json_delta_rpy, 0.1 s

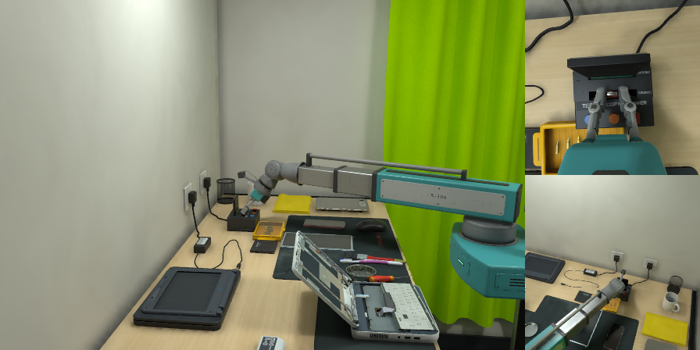R 814 -310 64, 61 -1 -79, -1 -100 0, 17. Camera 519 1437 602, 13 -97 -22, -99 -13 0

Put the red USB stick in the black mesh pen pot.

{"arm": {"position": {"x": 0.1, "y": 0.0, "z": 5.2}, "grip": 0.00}}
